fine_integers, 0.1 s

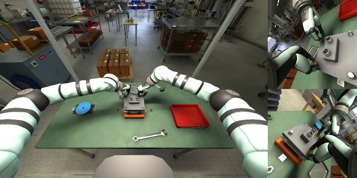R 506 -55 121, -1 -1 -100, -5 100 -1, 5, tips 12 28 104, 13 52 105, 6 38 52. L 507 49 125, -1 0 -100, -79 61 0, 5, tips 14 -27 104, 13 -51 105, 6 -37 53. Base. Head 0 42. Camera 119 -1 599, 69 0 -73, 0 -100 0
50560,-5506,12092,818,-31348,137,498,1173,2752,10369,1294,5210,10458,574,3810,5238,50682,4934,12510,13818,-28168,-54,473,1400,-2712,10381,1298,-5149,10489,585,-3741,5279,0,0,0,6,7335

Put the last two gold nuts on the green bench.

50496,-5429,12119,7985,-30336,145,0,1369,3825,10035,1470,4066,10064,574,3813,5228,50706,5003,12450,19148,-24838,-54,0,1506,-3847,10002,1450,-3943,10070,585,-3746,5261,-1,0,0,3,7335
